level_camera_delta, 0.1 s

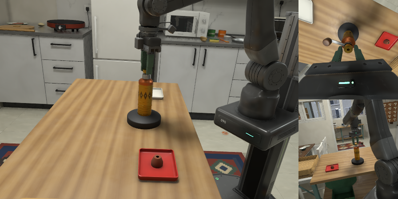R 3 237 837, 0 100 0, 43 0 -91, 37. Camera 452, 2 39 92, 100 -6 0

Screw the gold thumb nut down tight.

R500500499500443500500
